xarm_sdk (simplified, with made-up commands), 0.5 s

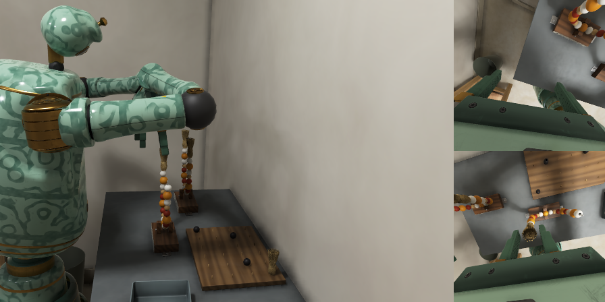R 380 2 269, 15 -1 -99, -13 -99 -1, 39. L 360 333 215, 0 -1 -100, 1 -100 1, 110. Base. Camera 123 -1173 583, 35 90 -25, 94 -35 6
right.set_servo_cartesian([380.5, 1.5, 268.7, -179.6, -8.8, -7.3])
right.set_gripper_position(305)
left.set_servo_cartesian([360.1, 332.6, 214.7, 179.6, 0.0, 0.4])
left.set_gripper_position(850)
base.move(0.0, 0.0, 0.0)

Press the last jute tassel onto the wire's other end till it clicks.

right.set_servo_cartesian([414.0, -54.1, 301.2, -179.6, -8.8, -7.2])
left.set_servo_cartesian([359.9, 332.4, 214.6, 179.6, 0.0, 0.4])
base.move(0.0, 0.1, 0.0)
